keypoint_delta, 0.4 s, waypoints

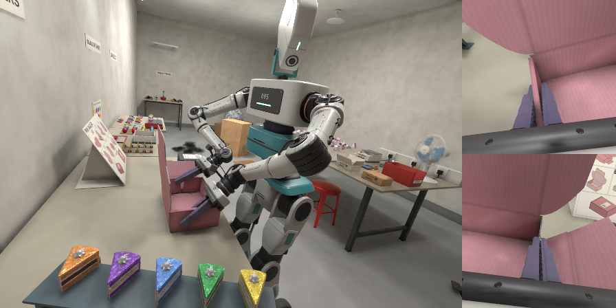R -189 428 876, -80 48 -37, -42 0 91, 2. L -103 455 628, -69 65 -31, -34 8 94, 11. Base. Camera 1236, 4 29 96, 99 -13 0

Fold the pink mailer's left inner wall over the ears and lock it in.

R501503499501501501505501493 L497520500503498487501496495 B500500500
